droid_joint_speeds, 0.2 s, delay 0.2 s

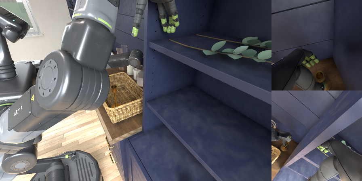R joints 142 33 -71 62 -98 110 -152, 534 -255 502, 0 0 -100, 100 0 0, 96, tips 15 -12 123, 21 106 124, 4 106 125, -13 107 122, -28 104 102. L joints 97 -4 -66 50 48 -67 70, 717 -105 154, 7 -42 -91, -98 -17 0, 60, tips 15 -9 124, 21 -83 125, 4 -84 125, -12 -84 122, -28 -86 110. Torso joints 163. Camera 283 -618 584, 38 72 -57, 88 -48 -2

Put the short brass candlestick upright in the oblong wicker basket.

[0.00, 0.00, 0.00, 0.01, 0.00, 0.00, 0.00, 0.00, 0.000, 0.000, 0.000, 0.000, 0.000, 0.000, 0.000, 0.000, 0.000, 0.000, 0.000, 0.000, 0.000, 0.000, 0.000, -0.01, 0.08, -0.43, 0.06, 0.18, 0.26, 0.21, 0.54, -0.002, -0.010, 0.000, 0.000, 0.021, 0.000, 0.000, 0.021, 0.000, 0.000, 0.021, 0.000, 0.000, 0.014, 0.000, 0.001]
